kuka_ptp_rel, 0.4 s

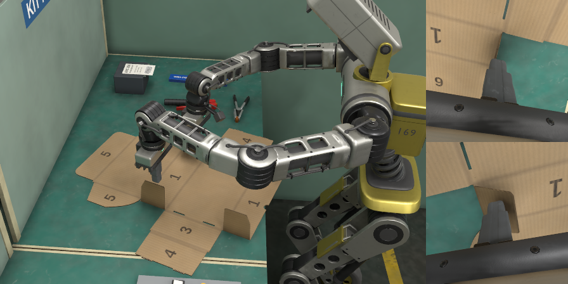R joints 81 2 -81 61 -101 89 -110, 519 35 63, 2 7 -100, 21 97 7, 0. L joints 89 36 -83 60 90 -94 11, 570 272 117, -1 -7 -100, 22 97 -7, 0. Torso joints 349. Base. Camera 237 1261 1028, 14 -78 -60, -98 -20 3

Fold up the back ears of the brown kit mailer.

R: PTP_REL {A1 3.63, A2 6.06, A3 2.55, A4 7.82, A5 3.12, A6 4.91, A7 1.79}
R: GRIP(1.0)
L: PTP_REL {A1 -1.14, A2 -0.14, A3 1.72, A4 -0.12, A5 -1.32, A6 -0.46, A7 -0.11}
SET_torso({t1 2.4})
